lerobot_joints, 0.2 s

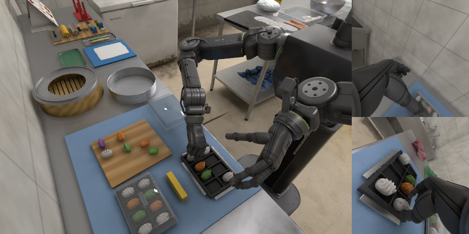R joints 62 57 -76 118 69 -46 -25, 482 -125 49, 33 -3 -94, 19 98 3, 17, tips 13 18 104, 13 60 105, 5 36 62, -8 33 56, -18 33 50. L joints 134 32 -120 125 -128 69 3, 545 59 315, 65 -59 -48, -61 -78 14, 81, tips 13 10 103, 18 -89 104, 3 -90 105, -11 -90 102, -24 -88 86. Torso joints 708. Camera 772 182 671, -40 -57 -72, -82 57 0
{"right_j1.pos": 61.8, "right_j2.pos": 56.9, "right_j3.pos": -75.6, "right_j4.pos": 117.8, "right_j5.pos": 69.2, "right_j6.pos": -45.9, "right_j7.pos": -24.9, "right_grip.pos": 21, "right_thumb_x.pos": 12.9, "right_thumb_y.pos": 18.5, "right_thumb_z.pos": 104.2, "right_index_x.pos": 13.0, "right_index_y.pos": 60.0, "right_index_z.pos": 105.1, "right_middle_x.pos": 5.1, "right_middle_y.pos": 36.5, "right_middle_z.pos": 62.2, "right_ring_x.pos": -8.0, "right_ring_y.pos": 33.5, "right_ring_z.pos": 55.5, "right_little_x.pos": -17.6, "right_little_y.pos": 32.7, "right_little_z.pos": 50.2, "left_j1.pos": 134.4, "left_j2.pos": 32.2, "left_j3.pos": -120.4, "left_j4.pos": 125.0, "left_j5.pos": -127.9, "left_j6.pos": 68.9, "left_j7.pos": 3.1, "left_grip.pos": 100, "left_thumb_x.pos": 12.7, "left_thumb_y.pos": 10.3, "left_thumb_z.pos": 103.3, "left_index_x.pos": 17.7, "left_index_y.pos": -89.0, "left_index_z.pos": 104.3, "left_middle_x.pos": 3.3, "left_middle_y.pos": -89.5, "left_middle_z.pos": 105.3, "left_ring_x.pos": -10.5, "left_ring_y.pos": -90.1, "left_ring_z.pos": 102.1, "left_little_x.pos": -23.6, "left_little_y.pos": -87.9, "left_little_z.pos": 85.7, "t1.pos": 707.9}

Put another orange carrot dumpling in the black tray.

{"right_j1.pos": 65.4, "right_j2.pos": 58.6, "right_j3.pos": -73.2, "right_j4.pos": 117.0, "right_j5.pos": 77.1, "right_j6.pos": -49.0, "right_j7.pos": -29.7, "right_grip.pos": 24, "right_thumb_x.pos": 12.9, "right_thumb_y.pos": 16.7, "right_thumb_z.pos": 103.9, "right_index_x.pos": 13.0, "right_index_y.pos": 62.4, "right_index_z.pos": 104.9, "right_middle_x.pos": 5.1, "right_middle_y.pos": 36.4, "right_middle_z.pos": 62.2, "right_ring_x.pos": -8.0, "right_ring_y.pos": 33.4, "right_ring_z.pos": 55.6, "right_little_x.pos": -17.5, "right_little_y.pos": 32.8, "right_little_z.pos": 50.3, "left_j1.pos": 134.4, "left_j2.pos": 32.2, "left_j3.pos": -120.4, "left_j4.pos": 125.0, "left_j5.pos": -127.9, "left_j6.pos": 68.9, "left_j7.pos": 3.1, "left_grip.pos": 100, "left_thumb_x.pos": 12.7, "left_thumb_y.pos": 10.3, "left_thumb_z.pos": 103.3, "left_index_x.pos": 17.7, "left_index_y.pos": -89.0, "left_index_z.pos": 104.3, "left_middle_x.pos": 3.3, "left_middle_y.pos": -89.5, "left_middle_z.pos": 105.3, "left_ring_x.pos": -10.5, "left_ring_y.pos": -90.1, "left_ring_z.pos": 102.1, "left_little_x.pos": -23.6, "left_little_y.pos": -87.9, "left_little_z.pos": 85.7, "t1.pos": 707.9}
